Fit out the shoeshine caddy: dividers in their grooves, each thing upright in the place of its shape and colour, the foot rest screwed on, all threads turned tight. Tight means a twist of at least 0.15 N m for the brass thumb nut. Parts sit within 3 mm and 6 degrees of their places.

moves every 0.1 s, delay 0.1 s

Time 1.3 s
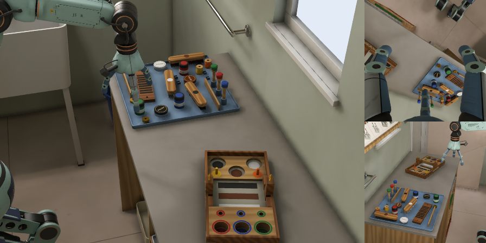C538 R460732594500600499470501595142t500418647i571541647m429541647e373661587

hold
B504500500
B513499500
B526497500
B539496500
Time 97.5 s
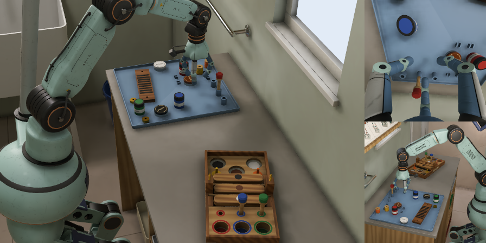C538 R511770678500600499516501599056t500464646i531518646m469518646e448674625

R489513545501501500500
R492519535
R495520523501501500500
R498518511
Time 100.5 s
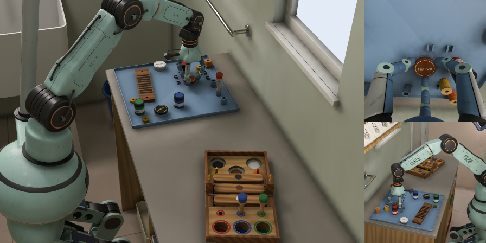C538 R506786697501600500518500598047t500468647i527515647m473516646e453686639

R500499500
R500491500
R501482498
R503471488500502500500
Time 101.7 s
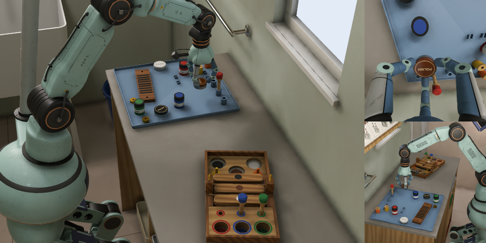C538 R516768662500600501534499594045t500469646i526515646m473515646e448672620

R515502446500507500500
R514501447500508500500
R514502447499508500500
R514502448499507500500
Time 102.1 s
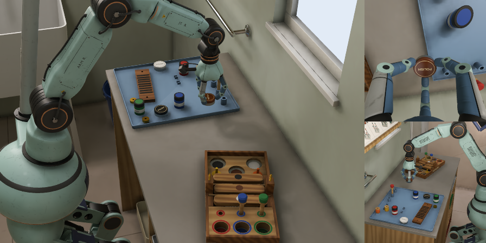C538 R523769638500600501544499590045t500469646i526515646m473515646e448670611

R515502448499507499500
R515502447499508499500
R515502447499508500500
R515502447499507500500
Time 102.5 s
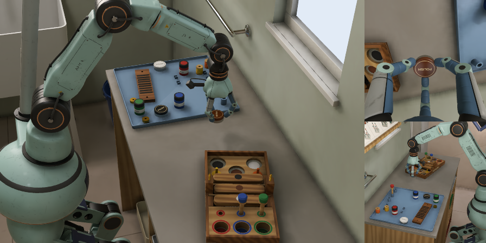C538 R529770615500600501554499584045t500469646i526515646m473515646e450670604

R515502447499507500500
R515501447499507500500
R514503447499506500500
R514506447499506500500
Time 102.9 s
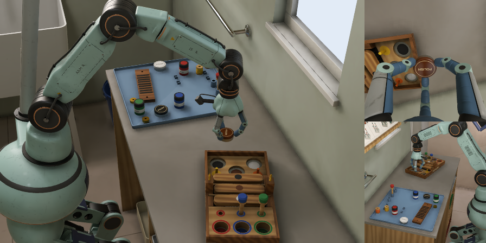C538 R536771591500600500563500578045t500469646i526515646m473515646e455673596

R515509449500506499500i491494497m511496497
R512516457500505499500
R509521467499503500500
R505520482499502500500
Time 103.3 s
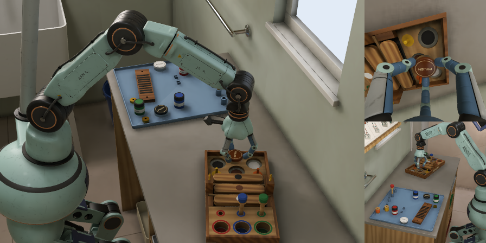C538 R541776571500600501569500573045t500469646i526515646m474516646e462678588

R502516494
R500509500i489495496m509494497
hold
hold
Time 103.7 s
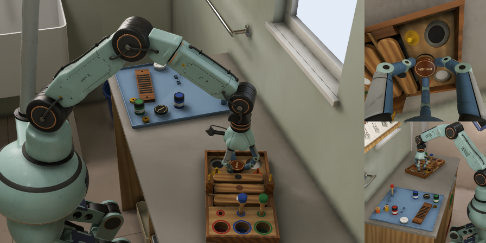C538 R542782568500600500569500572045t500469646i526515646m474516646e465682585

R500500500
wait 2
R501500500
R501502500
R501503500500500499500
R501503501
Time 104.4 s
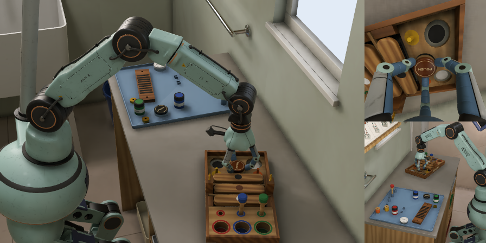C538 R543783568500600500569500572045t500469646i526515646m474515646e466682585

R500502501
R500503500
R500503499
R500504500
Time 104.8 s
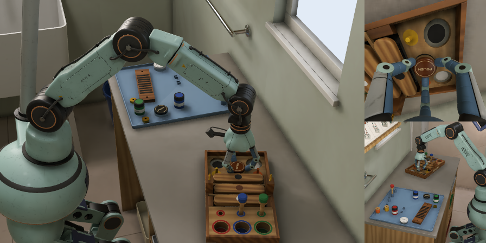C538 R543784568501600500569499572045t500469646i526515646m474515646e466683585

R500504500
R500504500
R500503500
hold
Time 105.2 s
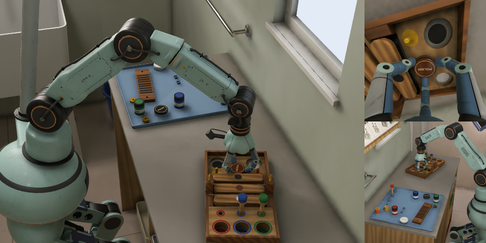C538 R543786568501600500569499572045t500469646i526515646m474515646e466683585

hold
Rt500504499i495497499m505497499
Rt500499500i499500500m501500500
Rt500498500i502501500m498501500
Rt500498500i502501500
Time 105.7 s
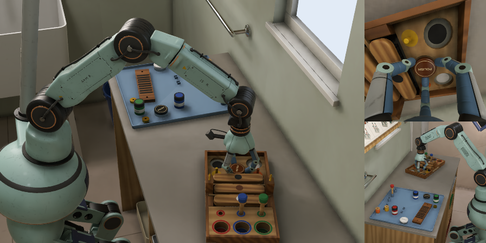C538 R543786568501600500569500572047t500468646i526515646m473516646e466683585

hold
hold
R500495500t500498500
R500486500
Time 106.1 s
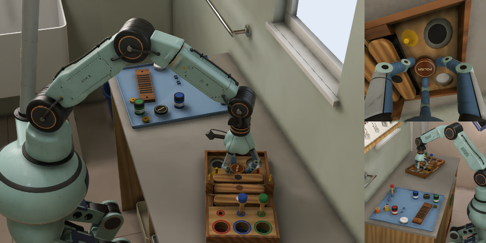C538 R543786568501600500569500572049t500467646i528516646m471517646e466683585

R494477507500502500500t500499500
R484472520500504500500i501501500m499500500
R475476532500505500500i502501500
R470486539500506501500
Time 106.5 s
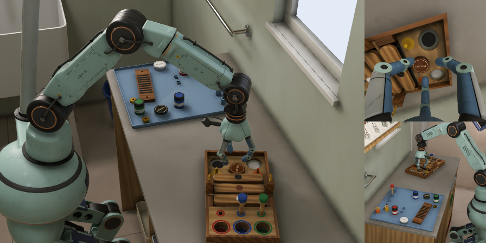C538 R538776574501600500572499569051t500466646i528516646m471517646e461678588

R467493542500508501500
R466497543500508501500
R466499543501508501500
R466500543501509501500
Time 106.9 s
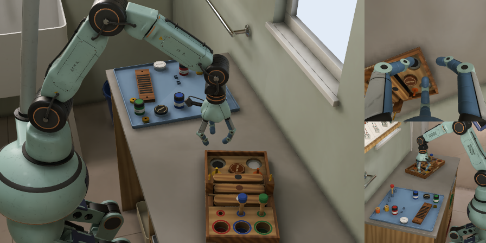C538 R524773592501600499580500560052t500466646i530517646m471517646e449668595

R466499543501509500500
R466499543501509500500
R466499543500509501500
R467500543500509501500
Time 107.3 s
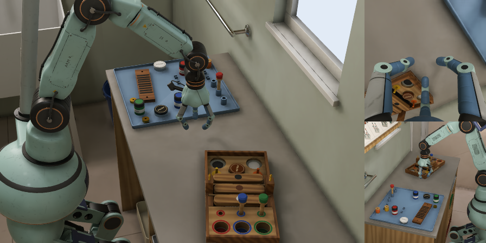C538 R509772611502600499587499549052t500466646i530517646m471517646e437662601

R467500543501509501500
R466499543501508501500
R467500542501508501500
R467502542501508501500
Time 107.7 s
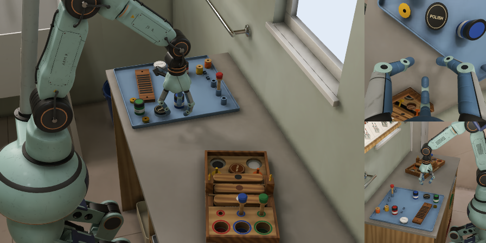C538 R494772630501600499593499537052t500466646i530517646m471517646e429658603

R470507539501506501500
R474513533501505501500
R482517524501504501500
R492516512
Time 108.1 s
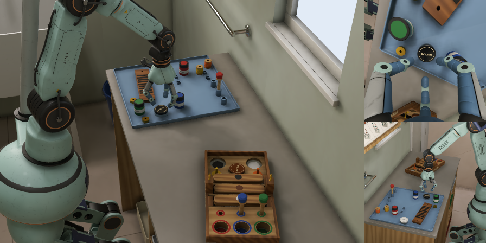C538 R481776646501600499596499528052t500466646i530517646m471517646e426658605

R498512504
hold
hold
R500500500
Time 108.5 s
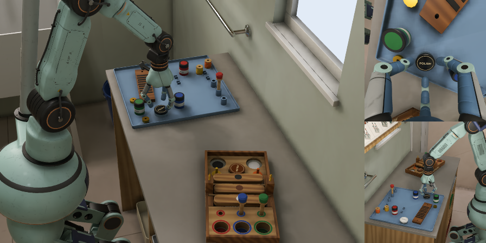C538 R480780648500600500596500527052t500466646i530517646m471517646e429659608

hold
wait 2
R500505500500501500500t500496500i503502500m496502500
R501510500
R501511500m497502500
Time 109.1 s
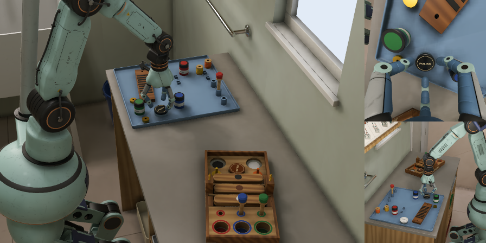C538 R480781648500600500596500527054t500465646i530517646m470517646e429659608

R500511500
R500509500
R500506500501500499500
hold
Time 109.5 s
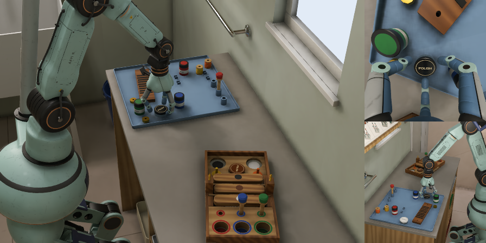C538 R480786648500600500596500527060t500462646i533519646m467519646e432661610

R500501500500500500500
R500500500
hold
Rt500505500i495497500m505497500
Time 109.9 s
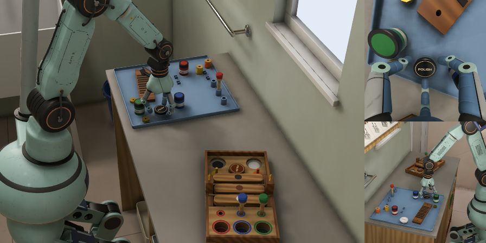C538 R480786648501600500596499527060t500462646i533519646m467519646e432661610

Rt500501500i499499500m501499500
Rt500504499i494497499m506497499
Rt500504500i496498500m504498500
hold
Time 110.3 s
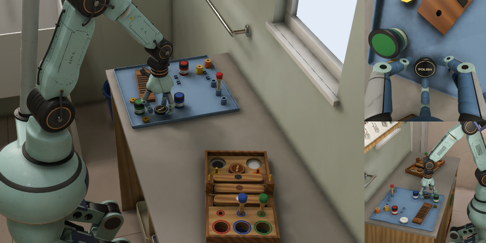C538 R480786648501600500596499527054t500465646i530517646m470517646e432661610

Rt500503501i497498501m503498501
Rt500499500i500499500m501500500
Rt500503499i496497498m505497498
Rt500507498i492495497m509495497
Rt500509497i489494496m510494496
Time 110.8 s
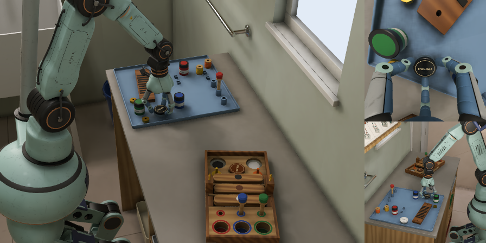C538 R480786648501600500596499527047t500467646i527515646m473516646e432661610

R500499500i490495497
R500493500
R502485498500502500500t500507498
R508478488500506500500
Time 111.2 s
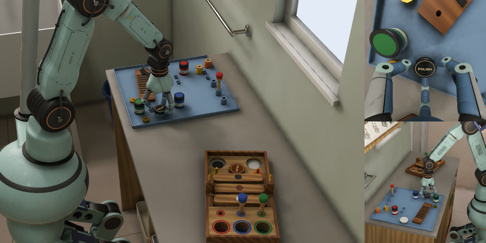C538 R480785648501600500596499527045t500469646i526515646m474515646e431660610

R516474477500510500500
R522479468500514500500
R526488463500516500500
R528494461499517500500
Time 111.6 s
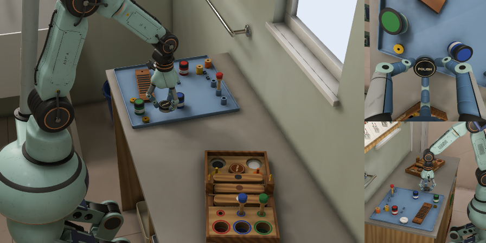C538 R486775638501600501599499512045t500469646i526515646m474515646e427658604

R526498462499517500500
R525499464499518500500
R524499465499518500500
R524500465499518500500
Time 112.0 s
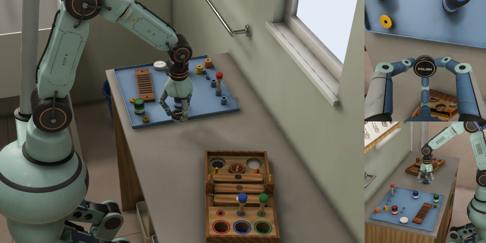C538 R498774622500600501599500486045t500469646i526515646m474515646e430659602

R524499465499517499500
R524499465499517499500
R524499465500518500500
R525500464500518500500
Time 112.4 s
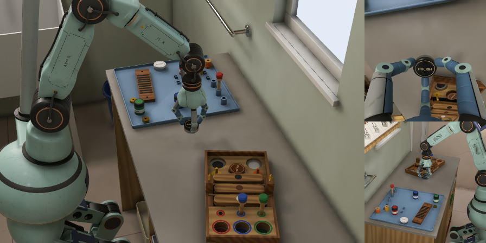C538 R509773606500600500592500460045t500469646i526515646m474515646e436661600

R526500462499517500500
R528501460499517500500
R528505460499516499500
R523512466499513499500
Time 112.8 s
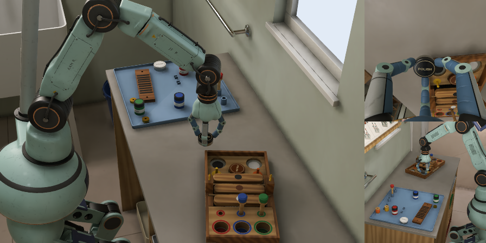C538 R520773589499600500578501437045t500469646i526515646m474515646e446666595

R517517475499510500500
R510517486499506500500
R503513495500503499500
R500507500
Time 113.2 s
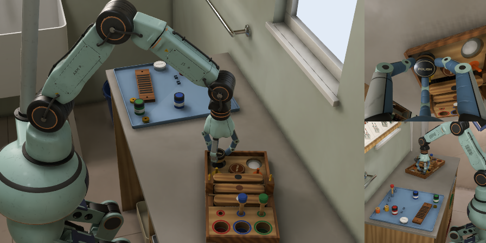C538 R528780578499600500567500426045t500469646i526515646m474515646e455672591

hold
hold
R500500500
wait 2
R500501500499500500500
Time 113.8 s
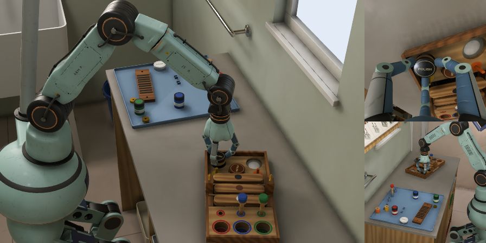C538 R528782578500600500566500425045t500469646i526515646m474515646e455672591

R501502499
R501503499499499500500
R501504499
R500504500
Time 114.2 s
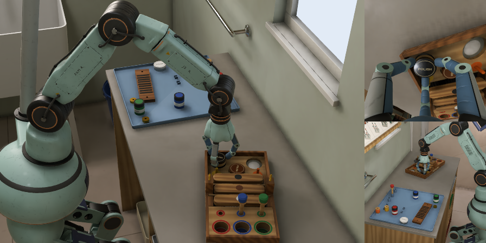C538 R529783577500600499567499425045t500469646i526515646m474515646e456673591

R500503500m509493497
R499503500
R500504500
R500503500
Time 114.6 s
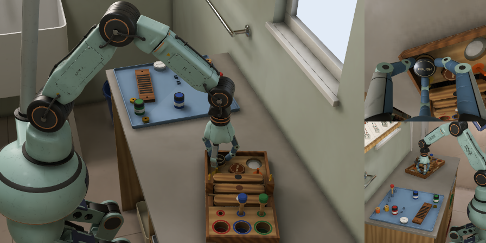C538 R528784577500600499567499426045t500469646i525515646m473515646e456673591

hold
R500501500
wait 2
Rt500504499i496497499m505498499
Rt500501500i500500501m501500500
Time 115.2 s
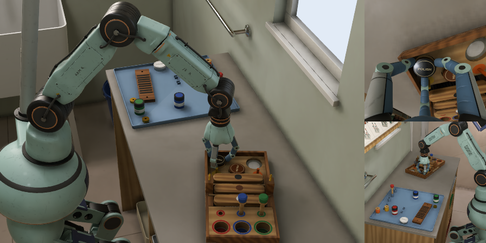C538 R528785577500600498567499425045t500469646i525515646m473514646e457674591

Rt500498500i502501500m498501500
hold
hold
hold
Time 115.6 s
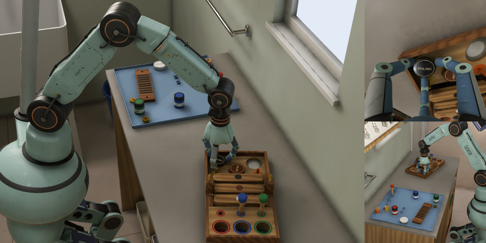C538 R528785577500600498567499425049t500467646i527516646m471514646e457674591

R500495500
R500486501m500502500
R497478510500499500500i502501500m499502500
R491472524500498500500
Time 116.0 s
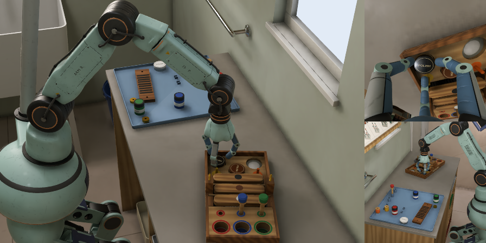C538 R528781578500600499567499426049t500466646i527516646m471515646e455673591

R487475537500496500500t500499500
R484484545501496500500
R483493548501496501500m500501500
R482497549500495501500
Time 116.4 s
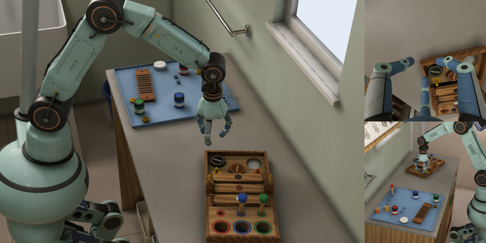C538 R522772595501600499571498429052t500466646i529517646m470516646e447667596

R482499549500495500500
R482500550501495500500
R483500549501494501500
R483500549501494501500i501500500
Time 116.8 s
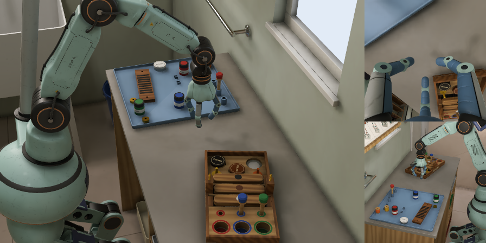C538 R514772617501600498576498435052t500465646i529517646m470517646e441664602

R483499550501494500500
R482499549501494500500
R482500549501494501500
R482500549501494501500
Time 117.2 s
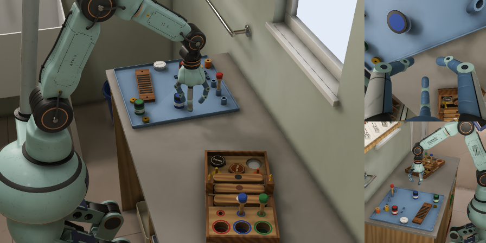C538 R506771639501600499582498442053t500465646i530517646m470517646e438663607

R483499549501494500500
R483499550501494500500
R483500550501494501500
R483500549501494501500
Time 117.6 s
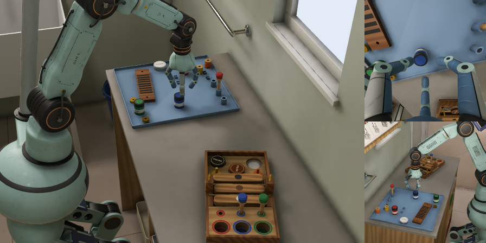C538 R499771661501600499587499450053t500465646i530517646m470517646e438664614

R483500549501494500500
R483499550501494500500
R482500550501494500500
R483500549501494500500
